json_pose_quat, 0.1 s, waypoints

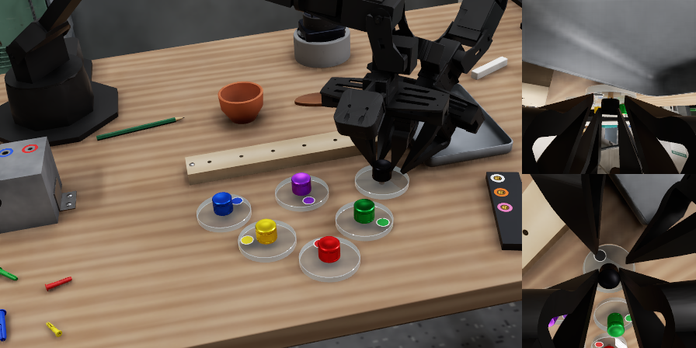R 398 -22 755, 0 0 -100, 59 80 0, 23. L 381 0 742, 46 -68 -58, 83 56 0, 36. Camera 1090 -263 1258, -81 10 -57, 18 98 -9
{"right": {"position": [0.398, -0.022, 0.755], "rotation": [0.000, -0.313, -0.950, 0.001], "gripper": 0.023}, "left": {"position": [0.381, 0.000, 0.742], "rotation": [0.407, 0.417, 0.784, -0.216], "gripper": 0.036}}

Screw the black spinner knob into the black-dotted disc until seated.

{"right": {"rotation": [-0.001, -0.672, -0.740, 0.000], "gripper": 0.019}, "left": {"position": [0.381, 0.000, 0.743], "rotation": [0.405, 0.418, 0.785, -0.214], "gripper": 0.037}}
